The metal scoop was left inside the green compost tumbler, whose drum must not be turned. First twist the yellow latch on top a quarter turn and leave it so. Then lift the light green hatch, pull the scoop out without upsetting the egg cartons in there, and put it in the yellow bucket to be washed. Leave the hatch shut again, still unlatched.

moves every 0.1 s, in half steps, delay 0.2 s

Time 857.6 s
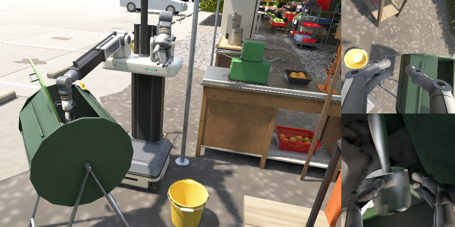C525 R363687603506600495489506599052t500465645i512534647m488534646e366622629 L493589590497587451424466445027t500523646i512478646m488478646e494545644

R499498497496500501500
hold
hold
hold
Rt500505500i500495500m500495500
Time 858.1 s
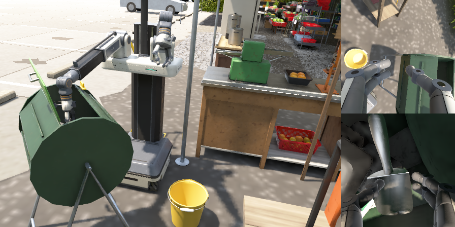C525 R363687601506600492489508599052t500465645i512534647m488534646e366622630 L493589590497587451424466445027t500523646i512478646m488478646e494545644

hold
Rt500505500i500495500
Rt500505500i500495500m500495500
Rt500505500i500495500m500495500
Rt500505500i500495500
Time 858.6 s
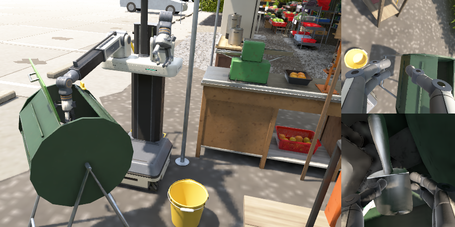C525 R363687601506600492489508599042t500470646i512529647m488530646e366622630 L493589590497587451424466445027t500523646i512478646m488478646e494546644

Rt500505500i500495500m500496500
Rt500505500i500495500m500496500
Rt500505500i500495500m500496500
Rt500505500i500495500m500496500
Rt500505500i500495500m500496500
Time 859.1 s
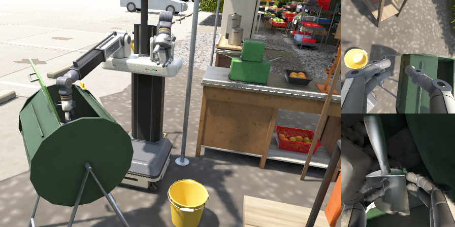C525 R363687601506600492489508599028t500477646i512522647m488523646e366622630 L493589590497587451424466445027t500523646i512478646m488478646e494545644

Rt500505500i500495500m500496500
Rt500505500i500495500m500496500
Rt500505500i500495500m500495500
Rt500505500i500495500m500495500
Rt500505500i500495500m500495500
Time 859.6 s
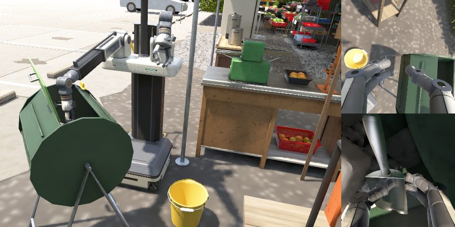C525 R363687601506600492489508599015t500485645i512515647m488518646e366622630 L493589590497587451424466445027t500523646i512478646m488478646e494546644

Rt500505500i500500499m500501500
Rt500505500i500501500
Rt500505500
Rt500504498i500494499m500494499
Rt500509494i500488496m500488496
